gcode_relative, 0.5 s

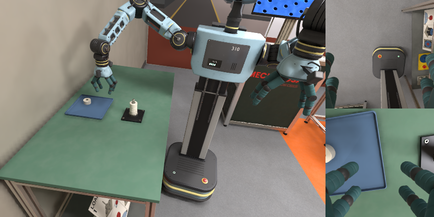R 283 -568 127, 1 2 -100, 0 100 2, 52, tips 19 -34 131, 19 34 131, -19 34 131, -19 -34 131. L 546 124 380, 0 0 -100, 0 -100 0, 112, tips 19 66 131, 19 -66 131, -19 -66 131, -19 66 131. Base. Camera 1041 -117 627, -81 -14 -58, -24 97 10

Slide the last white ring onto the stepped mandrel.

T1 G91 G1 X-4.1 Y-86.7 Z-47.2 A-0.1 B0.4 C0.1 S52.4
